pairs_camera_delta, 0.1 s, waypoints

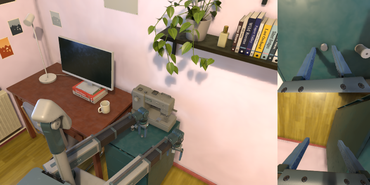R 255 464 1601, -1 80 61, -90 -27 34, 80. L 30 334 1766, -1 79 61, -83 -35 44, 44. Camera 1361, 1 -79 -61

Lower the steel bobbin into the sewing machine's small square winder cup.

R: position x=-1 y=+3 z=+2 rotation rx=+0.1 ry=+0.0 rz=+0.0 | L: position x=-1 y=+3 z=+2
